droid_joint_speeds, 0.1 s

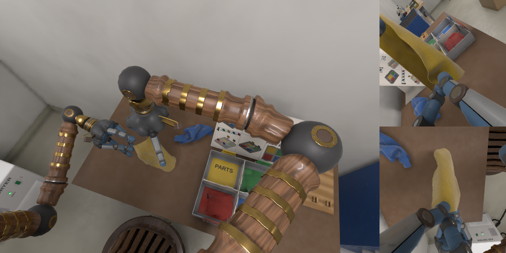R joints 32 89 -90 122 88 -90 -39, 527 -33 426, 0 0 -100, -62 78 0, 0, tips 0 3 177, 115 0 177, -12 10 183, -115 0 177. L joints 71 4 -59 105 80 -112 14, 502 94 264, -12 -94 -31, -99 11 5, 0, tips 0 2 180, 116 0 177, -10 -7 181, -115 0 177. Torso joints 592. Base. Camera 257 -259 1090, 45 15 -88, 31 -95 0

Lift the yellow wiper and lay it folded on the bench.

[0.02, -0.02, -0.04, 0.06, -0.04, 0.02, 0.76, 1.00, 0.000, 0.000, 0.000, 0.000, 0.000, 0.000, 0.000, 0.000, 0.000, 0.000, 0.000, 0.000, 0.00, 0.06, -0.01, 0.08, -0.10, -0.01, 0.08, 1.00, 0.000, 0.000, 0.000, 0.000, 0.000, 0.000, 0.000, 0.000, 0.000, 0.000, 0.000, 0.000, 0.001, 0.000, 0.000, 0.00]
